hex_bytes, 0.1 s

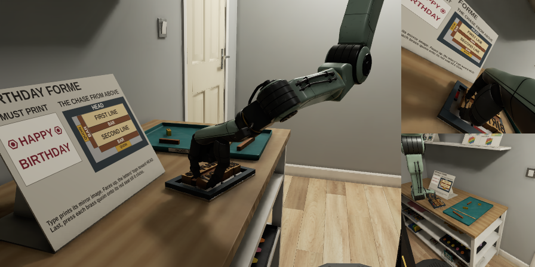R 10 311 820, -18 97 14, -77 -23 60, 14, tips 20 33 149, 21 77 150, 8 54 76, -14 51 68. Base. Camera 349, 0 24 97, 100 0 0

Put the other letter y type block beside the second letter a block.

7E77F9806800800800FFF800800800800800800800800800800800800800800800
